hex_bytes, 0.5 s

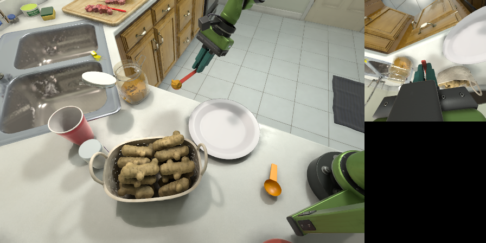R 55 385 468, -45 87 -19, 69 21 -69, 10. Camera 533, 0 84 54, 100 0 0

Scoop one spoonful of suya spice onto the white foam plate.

9A3CB87B37728EF666FFF
